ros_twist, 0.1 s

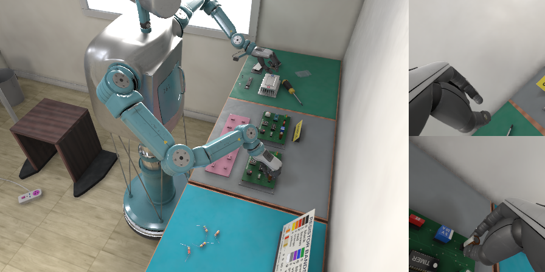R 588 -117 30, 8 -1 -100, 96 -25 8, 3, tips 15 34 124, 16 59 126, 6 45 63. L 481 410 162, 59 -11 -80, -78 14 -60, 7, tips 15 -31 124, 15 -63 125, 6 -44 74. Base. Camera 594 -904 1020, -23 66 -72, 94 33 0

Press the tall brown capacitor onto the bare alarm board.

right_twist: {linear: {x: 0.000, y: 0.000, z: 0.000}, angular: {x: 0.00, y: 0.00, z: 0.00}}
right_gripper: {position: 0.000}
right_thumb: {thumb_x: 0.020, thumb_y: 0.110, thumb_z: -0.070}
right_index: {index_x: 0.030, index_y: -0.110, index_z: -0.070}
right_middle: {middle_x: 0.000, middle_y: 0.000, middle_z: 0.000}
left_twist: {linear: {x: 0.000, y: 0.000, z: 0.000}, angular: {x: 0.00, y: 0.00, z: 0.00}}
left_gripper: {position: 0.007}
left_thumb: {thumb_x: 0.000, thumb_y: 0.000, thumb_z: 0.000}
left_index: {index_x: 0.000, index_y: 0.000, index_z: 0.000}
left_middle: {middle_x: 0.000, middle_y: 0.000, middle_z: 0.000}
cmd_vel: {linear: {x: 0.000, y: 0.000}, angular: {z: 0.00}}
